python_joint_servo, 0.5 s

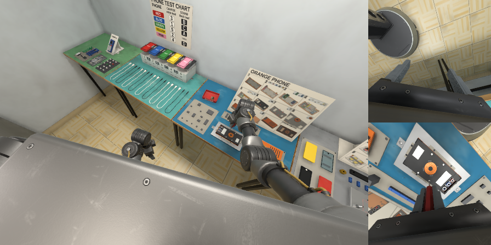R joints 35 -5 -6 51 14 -86 -38, 613 -195 93, 0 0 -100, -53 85 -1, 16. L joints -14 -7 17 110 -25 -96 -46, 309 288 63, 0 0 -100, 80 60 0, 94. Torso joints 945. Base. Camera 114 18 841, 50 13 -86, 26 -97 0
right.servo_j([0.603, -0.095, -0.113, 0.889, 0.249, -1.494, -0.656])
right.gripper.move(0.016)
left.servo_j([-0.238, -0.121, 0.298, 1.927, -0.439, -1.671, -0.803])
left.gripper.move(0.094)
torso.move(0.945)
base.move(0.000, 0.000, 0.000)

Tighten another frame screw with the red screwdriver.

right.servo_j([0.693, -0.189, 0.013, 0.714, 0.767, -1.355, -0.082])
right.gripper.move(0.000)
left.servo_j([-0.236, -0.120, 0.296, 1.924, -0.439, -1.672, -0.801])
